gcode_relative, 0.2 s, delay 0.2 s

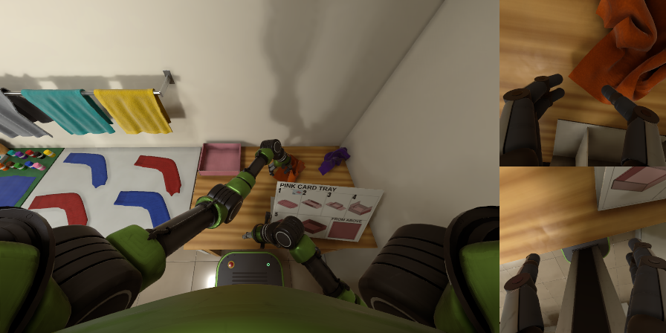R 220 -52 109, 0 0 -100, -17 -99 0, 126, tips 0 -75 146, 12 74 147, -12 74 147. L 584 -167 53, 0 0 -100, 4 -100 0, 56, tips 0 37 145, 12 -37 147, -12 -35 147. Base. Head 0 57. Camera 102 -2 869, 54 0 -84, 0 -100 0

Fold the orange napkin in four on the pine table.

T2 G91 G1 X0.5 Y-2.2 Z-7.0 A0.0 B0.0 C0.0 S45.4
T2 M100 (thumb) 0.0 -3.4 -0.5
T2 M100 (index) 0.0 2.2 -0.5
T2 M100 (middle) 0.0 2.9 -0.5
